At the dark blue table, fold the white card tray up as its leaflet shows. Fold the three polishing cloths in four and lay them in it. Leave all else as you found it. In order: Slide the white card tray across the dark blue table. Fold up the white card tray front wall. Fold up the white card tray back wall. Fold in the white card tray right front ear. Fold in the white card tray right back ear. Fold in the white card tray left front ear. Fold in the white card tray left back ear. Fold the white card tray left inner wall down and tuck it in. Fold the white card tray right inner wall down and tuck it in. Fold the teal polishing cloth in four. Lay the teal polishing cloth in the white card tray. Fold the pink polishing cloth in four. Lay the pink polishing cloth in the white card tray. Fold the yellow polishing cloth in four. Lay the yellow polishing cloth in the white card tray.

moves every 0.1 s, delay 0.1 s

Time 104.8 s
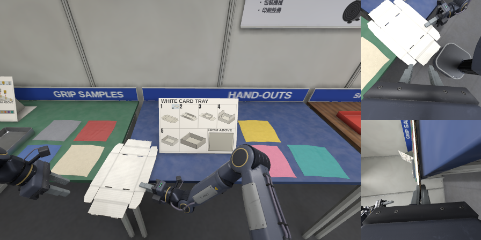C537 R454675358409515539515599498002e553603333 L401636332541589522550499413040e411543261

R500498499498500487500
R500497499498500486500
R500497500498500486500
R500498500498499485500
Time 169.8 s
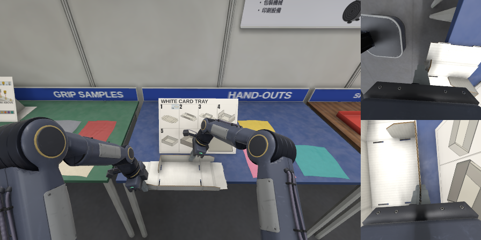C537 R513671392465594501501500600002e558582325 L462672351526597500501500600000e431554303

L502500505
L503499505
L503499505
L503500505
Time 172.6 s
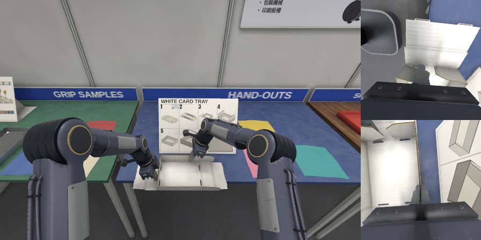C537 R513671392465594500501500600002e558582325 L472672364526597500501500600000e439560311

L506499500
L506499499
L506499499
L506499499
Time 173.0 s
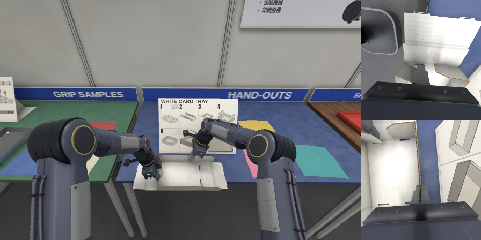C537 R513671392465594500501500600002e558582325 L475672364526597500501500600000e441560311

L506499499
L506499499
L506500498
L506500497
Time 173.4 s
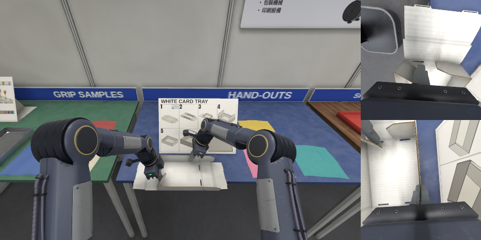C537 R513671392465594500501500600002e558582325 L477672364526597500501500600000e442560311

L505500497
L505499497
L505499497
L506499496
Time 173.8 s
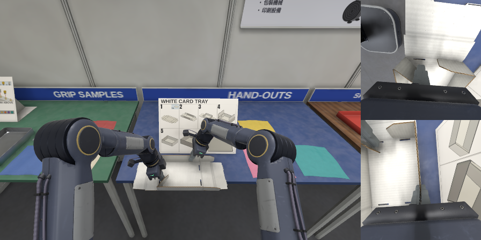C537 R513671392465594500501500600002e558582325 L480672363526597500501499600000e443560311

L505500496
L505499496
L505499496
L505499495
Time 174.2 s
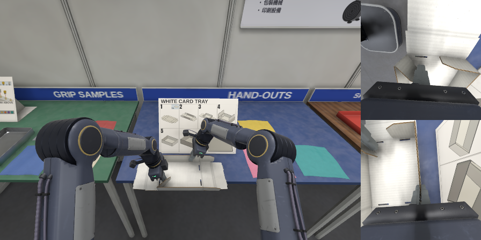C537 R513671392465594500501500600002e558582325 L482672362526597500501500600000e444559311

L504500495
L504499495
L504499495
L503499494
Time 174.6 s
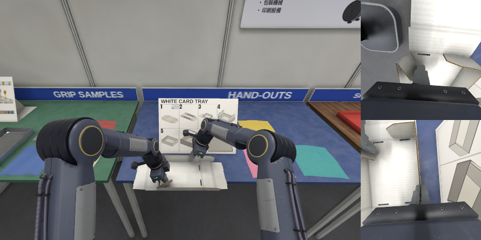C537 R513671392465594500501500600002e558582325 L484672360526597500501499600000e445559310

L503500494
L502499494
L502499494
L502499494
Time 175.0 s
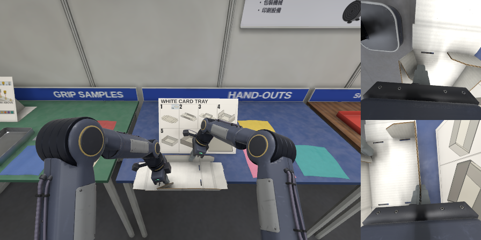C537 R512671392465594500501500600002e558582325 L485672358526597500501499600000e446558310

L501499494
L501499496
hold
hold
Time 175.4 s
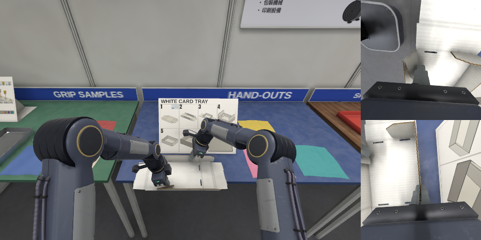C537 R512671392465594500501500600002e558582325 L485672356526597501501499600000e446557309

hold
L496499504
L492497509500501500500
L489496512
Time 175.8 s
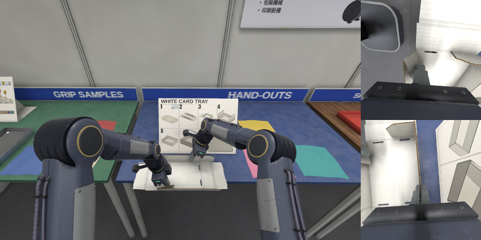C537 R512671392465594500501500600002e558582325 L485672357526597500501499600000e446557309

L487494513499500500500
L484491512
L483488509500500500510
L482483506500500500507
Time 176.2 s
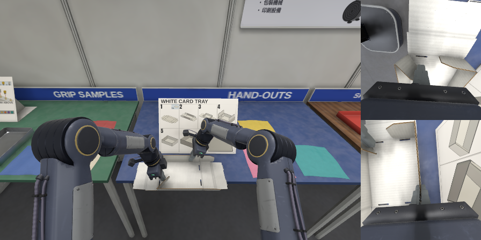C537 R513671392465594500501500600002e558582325 L480669363526597499501501600000e443558310

L484479504500500500514e487495492
L491475499
L498474494500500499516
L508481487500501498500
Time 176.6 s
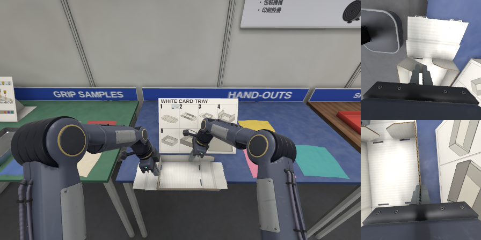C537 R513671392465594500501500600002e558582325 L473661365526597499501501600004e438555306

L515491481500501497534
L519498477500500496500
L520501476500499495511
L519506480500500496500
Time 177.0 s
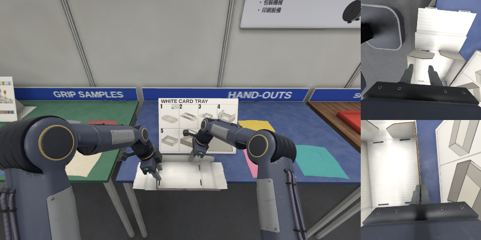C537 R512671392465594500501500600002e558582325 L478656357530595499502500600039e437551301

L516511485500500497500
L512517492
L509521496
L508521498
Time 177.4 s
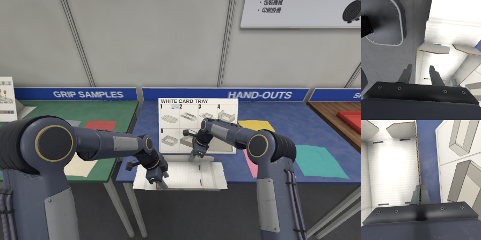C537 R513671392465594501501500600002e558582325 L485660351534594499501500600045e438551301

L507519499
L506517499
L504514500
L502507499
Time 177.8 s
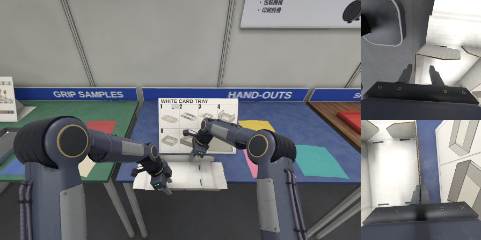C537 R512671392465594500501500600002e558582325 L488669351534594499501501600045e441555307

L501502499
hold
hold
L500499503501500500487
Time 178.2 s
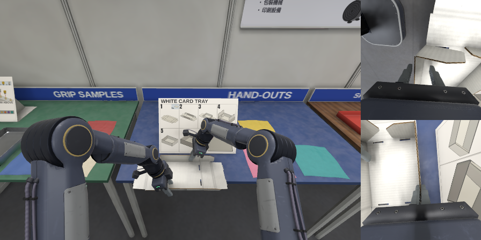C537 R513671392465594501501500600002e558582325 L489671351534594499501500600045e441557308

L500498505501500500460
L500499504500500500460
L500499501500500500463
hold
